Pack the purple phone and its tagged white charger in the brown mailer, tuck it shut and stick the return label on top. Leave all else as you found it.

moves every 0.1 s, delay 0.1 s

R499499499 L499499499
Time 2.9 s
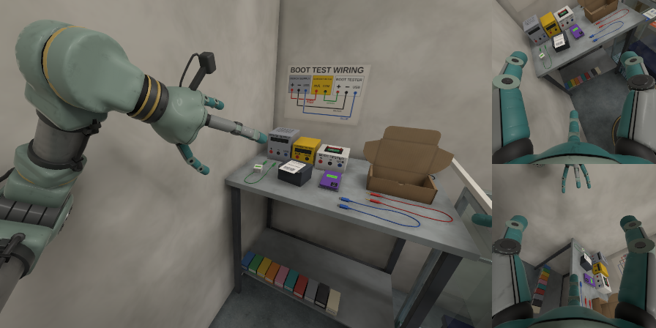C525 R584543297418507557552467578142t500418647i571541647m429541647e587484258 L491533345558552562579483440142t500582647i571459647m429459647e412555315 E501525

R499497499 L499497499
R499494499e500496502 L499494499e500496500
R499488499e500490502 L499488499e500491500
R499481498e500483503 L499481498e500484500
R499474498e500477502 L499474498e500478500
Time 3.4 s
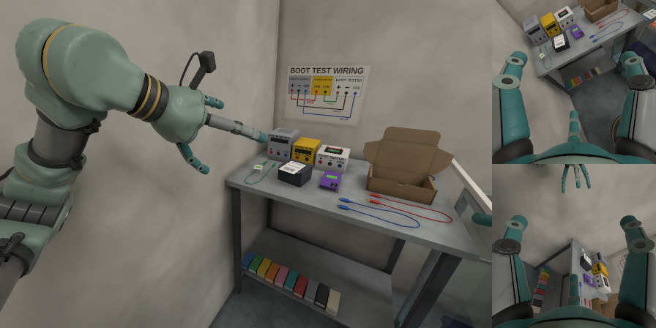C525 R584542297418507557553467578142t500418647i571541647m429541647e587485258 L491533345558552562579483440142t500582647i571459647m429459647e412556315 E501525

R499468498e499472500 L499469498e501472500
R499464499e498469498 L499464499e501468500
R499464499e498468498 L499464499e501467500
R499466499e499469499 L499466499e501469500
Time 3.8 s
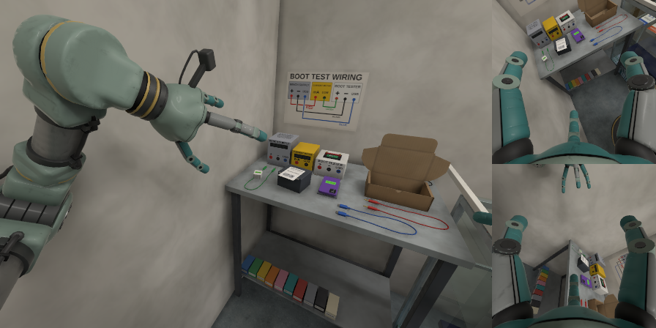C525 R584541297418507557552467578142t500418647i571541647m429541647e587485257 L491532345558552562579483440142t500582647i571459647m429459647e412556315 E501525

R499468499e500470501 L499468499e501471500
R500468499e500471502 L500469499e501472500
R500470499e501472503 L500470499e500473500
R500469499e500471502 L500469498e500472500
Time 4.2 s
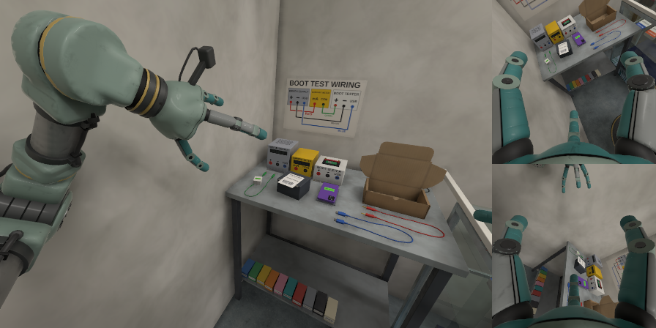C525 R584541297418507557552467578142t500418647i571541647m429541647e586484257 L491531345558552562579483440142t500582647i571459647m429459647e412555315 E501525

R499470498e501472503 L499470498e500473500
R499469498e500471502 L499469498e500472500
R499470498e500471503 L499470499e500473500
R499469499e500471502 L499469499e500472500
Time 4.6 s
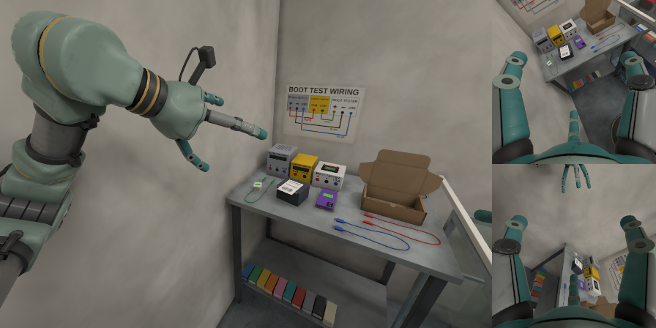C525 R584541297418507557552467578142t500418647i571541647m429541647e586484256 L491531345558552562579483440142t500582647i571459647m429459647e412555315 E501525

R499470499e500471503 L499470499e500473500
R499469499e500471503 L499469499e500473500
R499470499e500471503 L499470498e500473500
R499469498e500471502 L499468498e500472500
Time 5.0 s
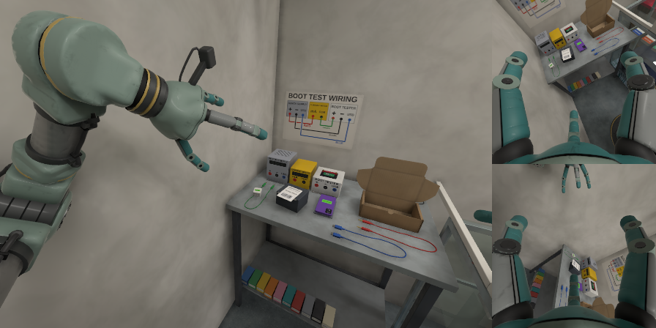C525 R584541297418507557552467578142t500418647i571541647m429541647e586484256 L491531345558552562579483440142t500582647i571459647m429459647e412555315 E501525

R499470498e500471503 L499470498e500473500
R499469498e500471502 L499469498e500472500
R499469499e500471502 L499469499e500473500
R499470499e500472503 L499470499e500473500
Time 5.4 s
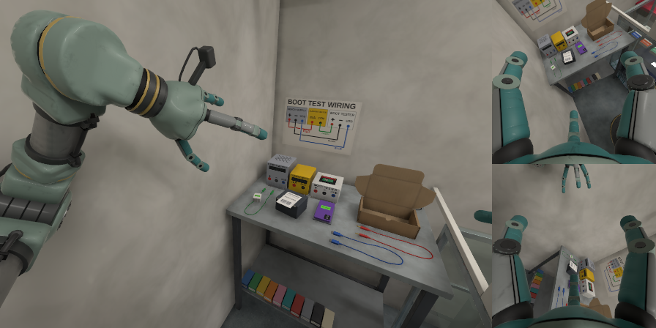C525 R584541297418507557552467578142t500418647i571541647m429541647e586484256 L491531345558552562579483440142t500582647i571459647m429459647e412555315 E501525

R499472499e501473504 L499472499e500475501
R499476499e503475508 L499476498e500479501
R499481498e503480509 L499482498e500484501
L499488498
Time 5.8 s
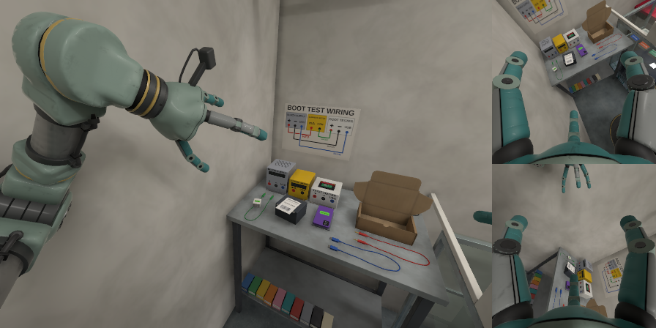C525 R584542297418507558552467578142t500418647i571541647m429541647e586485257 L491532345558552562579483440142t500582647i571459647m429459647e412555315 E501525

L499494499
hold
hold
R499497499
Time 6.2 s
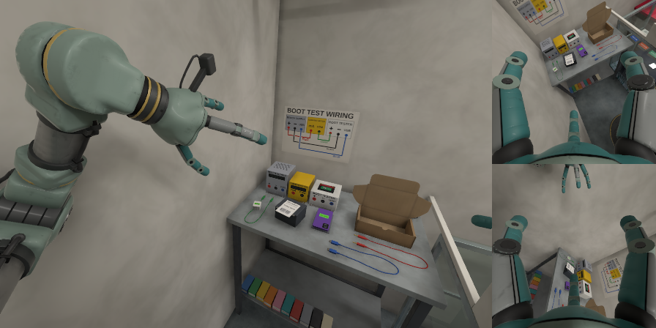C525 R584543296418507558553467578142t500418647i571541647m429541647e587485258 L491534345558552562579483440142t500582647i571459647m429459647e412556315 E501525

hold
hold
hold
hold
L501499498500501500500
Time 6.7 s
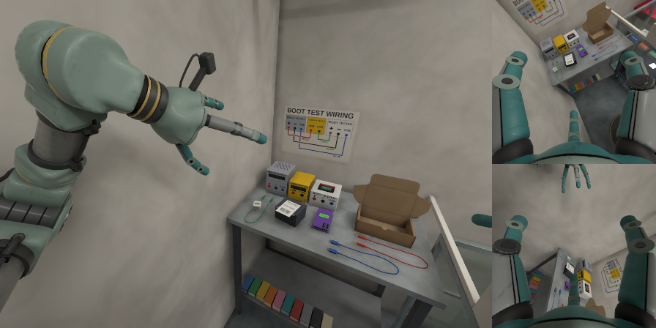C525 R584543297418507557552467578142t500418647i571541647m429541647e587484258 L491533345558552562579483440142t500582647i571459647m429459647e412556315 E501525

L503500498501502500500
L506501498501504500500e500502500
L509503498501505500500e497502499
L512505497501507500500e497503499
L514506496501508500500e497503499
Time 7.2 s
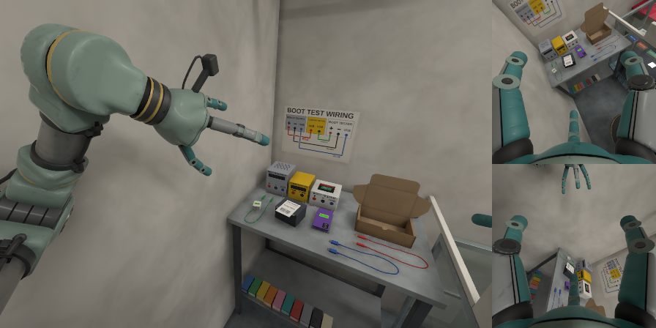C525 R584543297418507557552467578142t500418647i571541647m429541647e587484258 L493534345560552561577484438142t500582647i571459647m429459647e412556315 E501525

L518508495501510500500e499504500
L521509494501511499500e499505500
L524511492500513498500e499506500
L526512490499515497500e497505499
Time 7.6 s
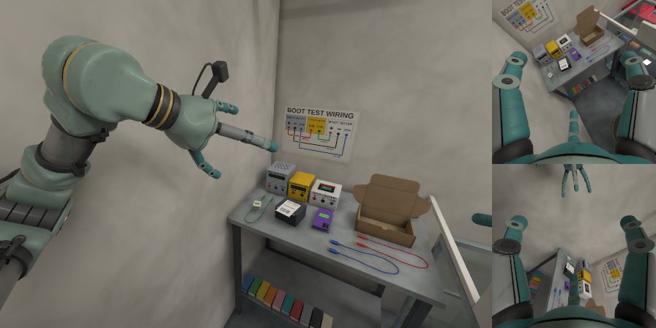C525 R584543297418507557552467578142t500418647i571541647m429541647e587484258 L498536344565551556571485431142t500582647i571459647m429459647e411556315 E501525

L528513487498516495500e497507499
L530513485497517494500e494505498
L531513482496517492500e494506498
L531513481494517490500e495506498
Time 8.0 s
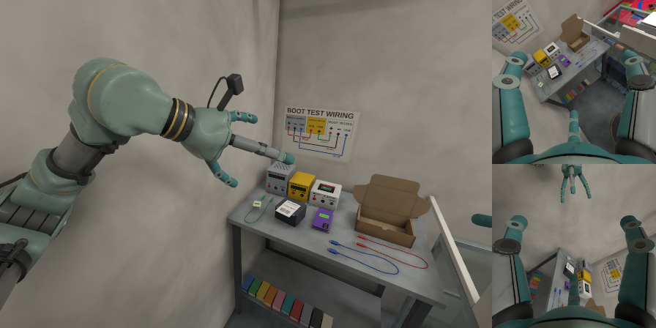C525 R584543297418507557552467578142t500418647i571541647m429541647e587484258 L507541340575549544559481421142t500582647i571459647m429459647e410558314 E501525

L531512479492517487500e494510498
L530510478489516485500e495509498
L528508478487515483500e495510498
L526505479485514481500e494509497
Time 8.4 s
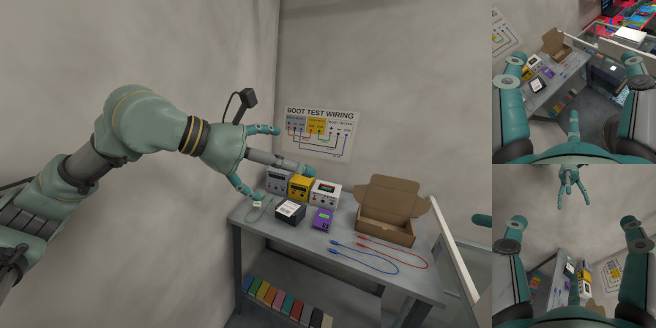C525 R584543297418507557553467578142t500418647i571541647m429541647e587484258 L517545334586543527542470414142t500582647i571459647m429459647e409559314 E501525

L523502482483512479500e493510497
L520499486481509477500e494510498
L516496492479506476500e495510498
Re500501503 L512495499478503475500e494510497
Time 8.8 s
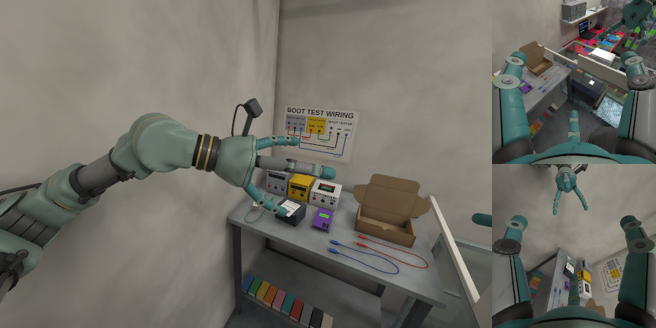C525 R584543297418507557552467578142t500418647i571541647m429541647e587484258 L525546328596528508522449417142t500582647i571459647m429459647e407561313 E501525

L507494507476500475500e494510497
L503494516476496474500e494510497
L498495524475493475500e494511497
L492499532475489475500e495510497
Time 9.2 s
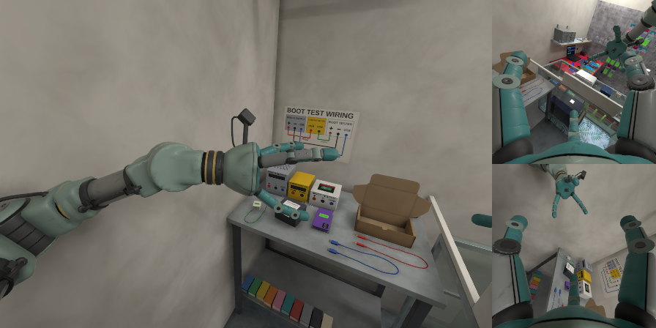C525 R584543297418507558553467578142t500418647i571541647m429541647e587484258 L528544329600504502505427432142t500582647i571459647m429459647e404564312 E501525

L486503540474486476500e493512496
L480508547475482478500e493510496
L475514552475480479500
L469521554476477481500
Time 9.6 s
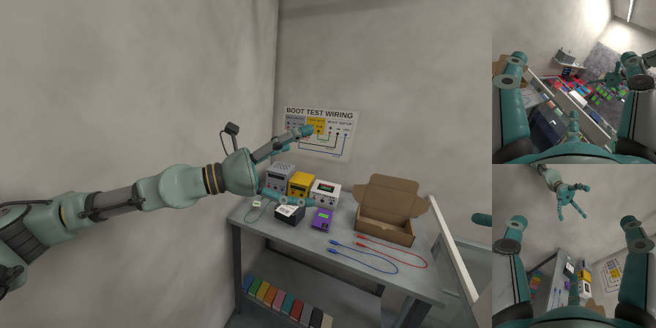C525 R583543297418507558553467578142t500418647i571541647m429541647e585484258 L526544341597482517492412454142t500582647i571459647m429459647e401566311 E501525

L464528557477475483500
L459534557479474486500e496507497
L455538555481473488500e496507497
L451542551482473490500e496506497
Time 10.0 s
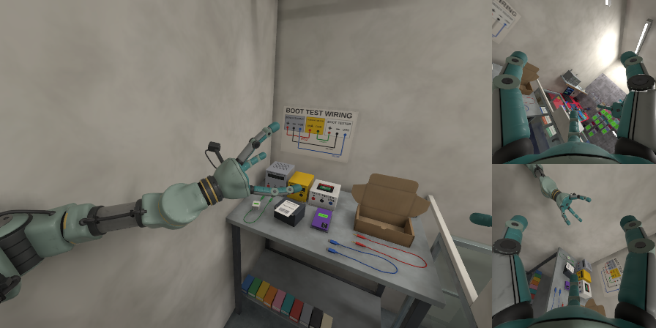C525 R583543297418507557553467578142t500418647i571541647m429541647e584484259 L517550358586473544484405474142t500582647i571459647m429459647e398569310 E501525

L448544546483473492500e496505497
L447545541484473494500e497503498
L446545535486474496500e497503498
L447543530488475498500e499504499
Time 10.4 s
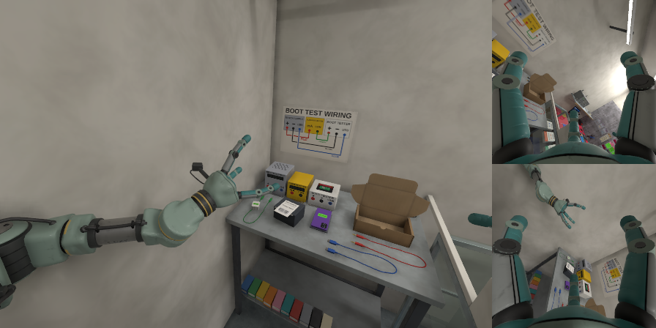C525 R582543297418507557553467578142t500418647i571541647m429541647e583484260 L503564373568476569480403486142t500582647i571459647m429459647e395571308 E501525

L448540525489477499500e499504499
L451538521490479500500e500502500
L453535516492481501500e500502500
L456530512493484501500e500501500
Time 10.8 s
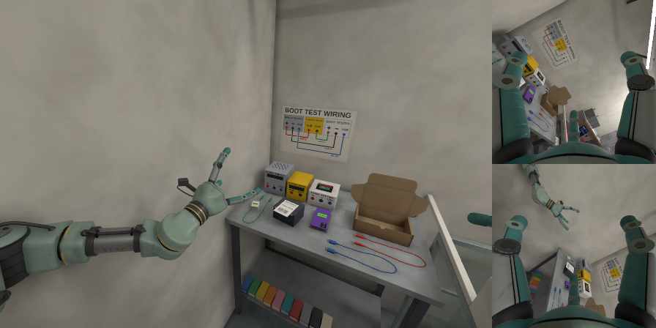C525 R582543297418507557553467578142t500418647i571541647m429541647e581484259 L488577383548486587482402494142t500582647i571459647m429459647e392572307 E501525

L459523509495486501500e500501500
L463517506496489501500e502500501
L468512504497491501500
L474508502
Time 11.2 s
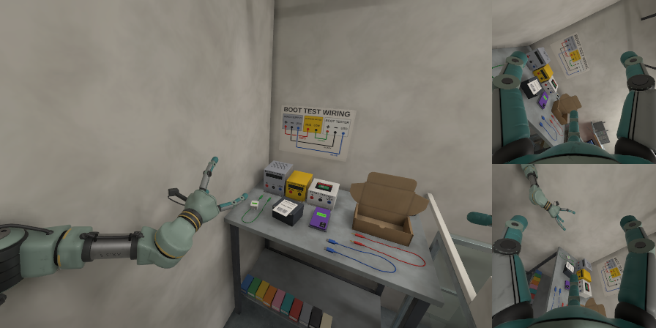C525 R581543297418506558553467578142t500418647i571541647m429541647e579483258 L480584385538491592484401497142t500582647i571459647m429459647e390573305 E501525

L492498498500500499500 B500500500
L492499499
hold
hold
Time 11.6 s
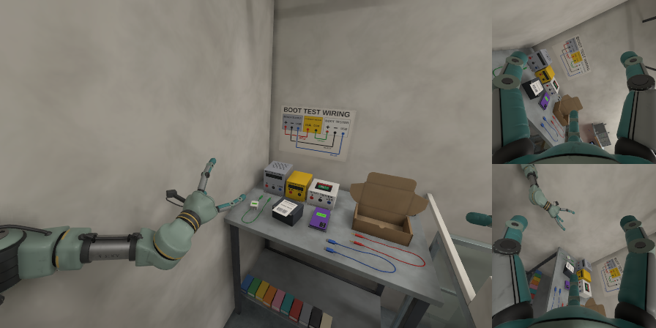C525 R580543296418506558553467578142t500418647i571541647m429541647e579483259 L480584385537491592484401497142t500582647i571459647m429459647e390573306 E501525

hold
L497500499500500499500
L500500497
L503500495
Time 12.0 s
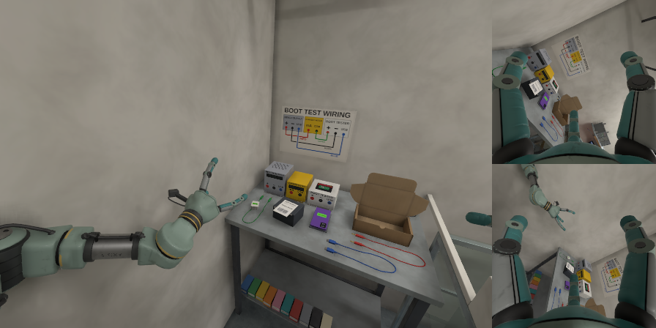C525 R581543297418507557553467578142t500418647i571541647m429541647e580484260 L481584385538491592483401497142t500582647i571459647m429459647e391573307 E501525

L504501496
Rt500501500 L497501503t500499500i499500500m501500500 B500500500
R501501506500501497500 L496503504502499500500t500497501i496502502m504502502
R505503509502502493500i499500500m501500500 L494505504506497501500t500490503i486508504m514508504
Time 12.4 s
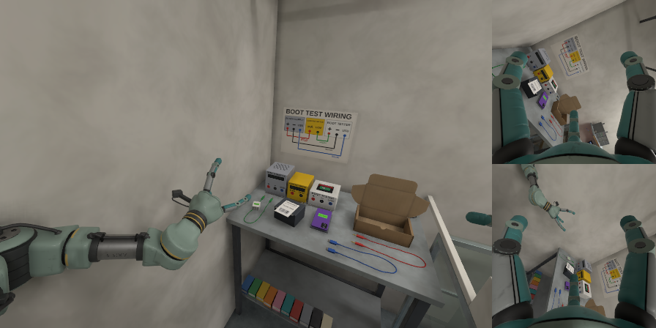C525 R582543298418507557552467578142t500418647i571541647m429541647e584484262 L484584385538490592483402497142t500582647i571459647m429459647e396574310 E501525

R509506514503504486500 L492509501511493502500t500495500i496502500m504502500
R514509517505506479500t500501500 L491514497516488503500
R495497499499499502500t500503501i497498501m503498501 L497499501500500500500t500500498i502499497m498499497
Rt500504501i496497502m504497502 Lt500498499
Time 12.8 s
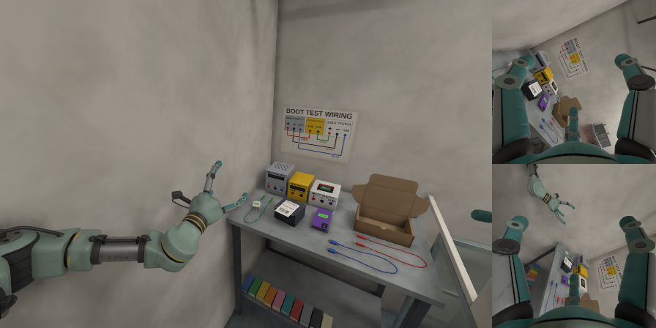C525 R586545301422516561550457575142t500420647i570541647m430541647e581485265 L484584385537488592483402494133t500575647i564462648m436462648e396575309 E501525

R485492491i496497502m504497502 Lt500494501i492505502m508505502
Ri497498501m503498501 Lt500484502i480512503m520512503
Rt500501500 Lt500478502i471517502m529517502
R496499501500500500500 L499500500t500482501
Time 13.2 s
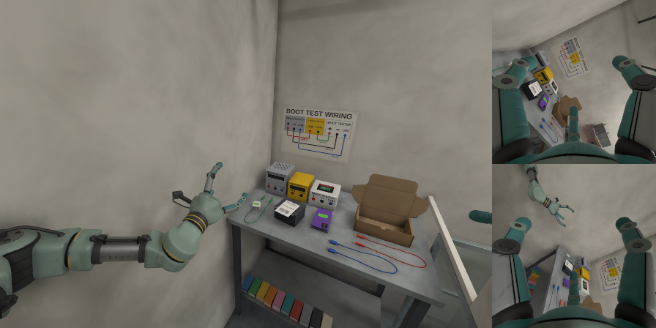C525 R584543299419509558552464578136t500423648i566538649m434538649e584485262 L484584385537489592483402494116t500568648i556467649m443467649e397575309 E501525

Ri499500500m501500500 L502500498
R497499501 L505500497
L507501496i499501500m501501500
hold
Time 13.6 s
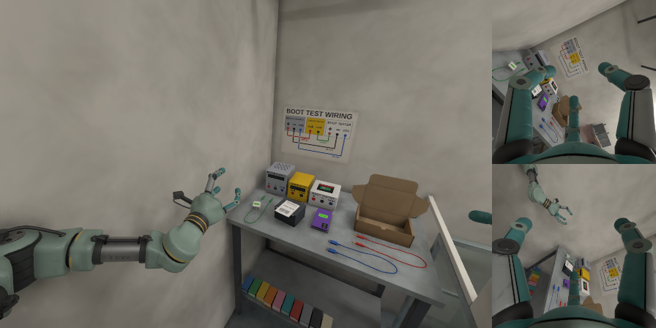C525 R584543299419509558552464578133t500424648i564537649m436537649e585485261 L486584384537488592483402494070t500550649i534480649m466480649e399575310 E501525

L496499501
R498498498
Rt500496499i505503498m495503498 Lt500518499i519489499m481489499
R496498498500500500500 Lt500504498i513492498m487493498
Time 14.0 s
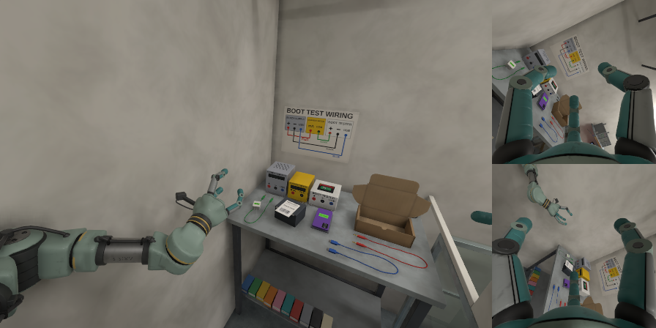C525 R584544298419509558552465578133t500424648i564537649m436537649e585485260 L487585383537489592483402495069t500550649i534481649m466481649e399576309 E501525

Rm495502498 L494497499t500508497i516490497m484490497
Ri502501499 Lt500511498i516491498m484491498
Lt500516499i515491499m484491499
hold
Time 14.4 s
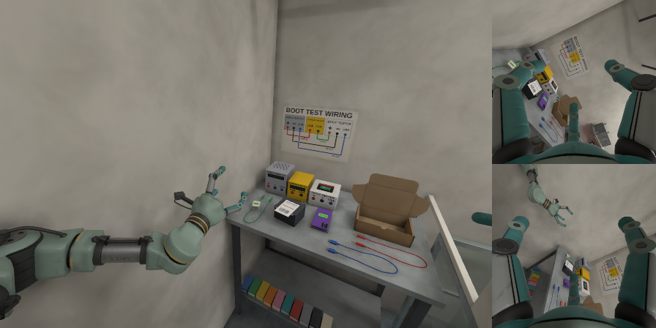C525 R584543297419509558552465578142t500420647i568540647m431540647e584484259 L486585383537489592483402495107t500562647i553469647m447470647e397575308 E501525

hold
Lt500501500
hold
Li501500500
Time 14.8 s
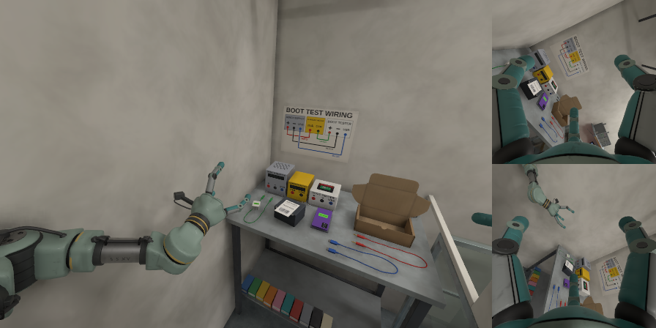C525 R584544297419509558552465578142t500420647i569540647m431540647e584484259 L486585383537489592483402495130t500574646i562464647m437464647e397575308 E501525

R497498500501500498500t500506500i496497500m505498500 L497498501500498500500t500488500i494504500m506503500
R499499502502501494500 L505498503500496500500t500487500i490506500m510505500
R503500506503502488500i496498500m504498500 L515498505500493500500m510505500
R508503512505503481500t500505501i492496502m507496502 L528499507500491500500t500495500i490506500m510505500
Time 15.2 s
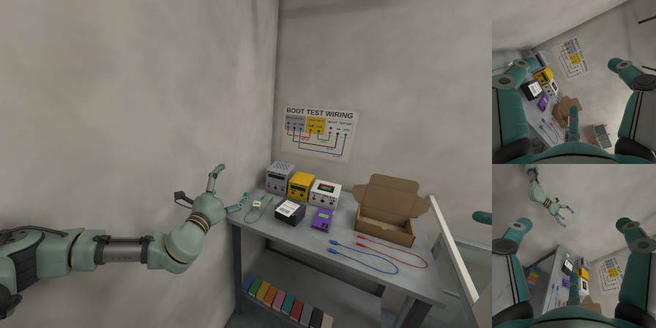C525 R584543298420511559551463577134t500425647i565537647m435538647e584484260 L487584384535489593483402494112t500563647i556468647m444467647e399575308 E501525

R515505517507503475500t500499500i499500500m500499500 L536499508500489500500t500497500i490506500m510506500
R519507520508502470500t500503501i494496501m507496501 L537499508500489500500t500496500i490506500m510506500
R519506522509501467500t500499499i502501499m498501499 L528499504502490500500t500494500i490506500m510506500
R516506523509500465500t500502500i498499500m502499500e465509533 L513500498505491499500t500492500i490506500m510506500e527515507
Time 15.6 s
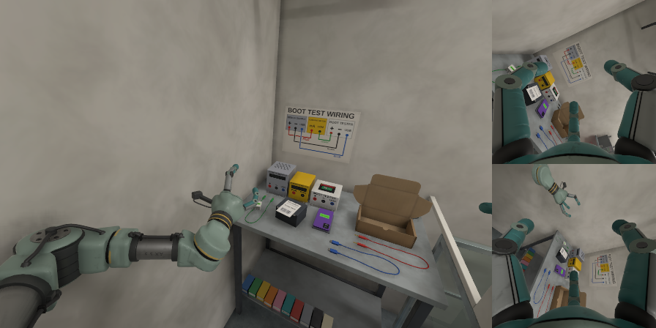C525 R589546303426527562542446573125t500428647i560535648m440535648e580485265 L497585386525489596484402493091t500558647i544474647m455474647e413579314 E501525

R512505524509498464500t500499499i503502499m497502499 L497502492510491499500t500491500i496502500m504503500
R509505525508496463500 L485504486516489499500t500492500i496502500m504503500
R508506527507495463500 L478506481521486498500t500490500m503502500
R509508529507493464500 L475509477525483498500t500494500i489507498m511506498
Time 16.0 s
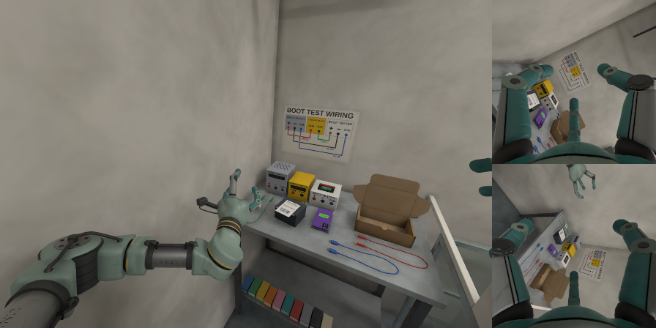C525 R594549310439547564516429568128t500427647i562536647m438536647e569488275 L497585385515479597485403481073t500547647i538478647m462478647e419585315 E501525

R508510530506492465500 L474510474525479498500t500498500i498501500m502501500
R507511531506490465500 L473512472524476497500t500494499i494503499m506503499
R508514531505489465500t500501500 L475513470519473496500t500498500i504498501m496498501
R511518531505488465500 L475516469512470495500i503498500
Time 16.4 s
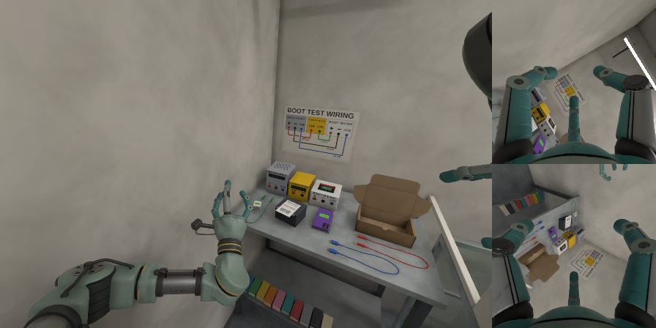C525 R597552320454563562483425564129t500427646i563536647m437536647e558495287 L489588377495455589489411455059t500540646i532482646m468482646e423600310 E501525

R516523531504488465500 L479517471501470494500
R523528530503489465500 L484517476489473493500
R528532528502489465500i499499500m501500500 L489515481479479492500e529529485
R530535526501489465500 L493512486472485492500
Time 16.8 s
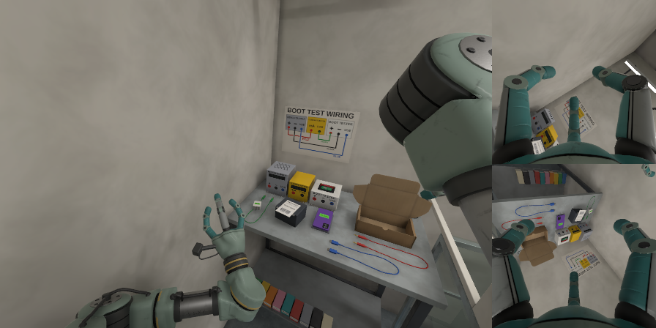C525 R603560329472575560449435557128t500428646i563536647m437536647e551508299 L482593369466456583498412452065t500540647i535480646m465480647e432615304 E501525

R528536524501488466500 L495510490469491493500
R523535523500487467500 L496508492467496493500
R519534522500487468500t500502501i498499501m502498501 L494508494466500494500
R515533521499486468500t500506501i493496501m507495501 L492507494466503494500
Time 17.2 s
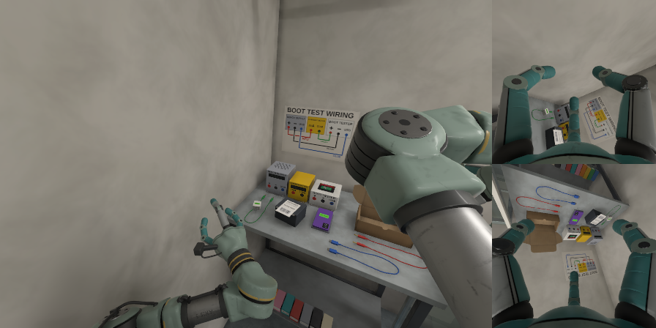C525 R612571337492581558423458549127t500428646i562535647m438536647e548526309 L479597367455486588495402482065t500541647i535479646m464480647e438621300 E501525

R511533522499484468500t500501500i498499500m502499500 L489506494466507495500
R506533522499482468500i502501499m498501499 L486505493467510496500
R500532522499481469500i503502499m497502499 L482504492468513497500e497505495
R493531522500480470500 L478504491470515498500
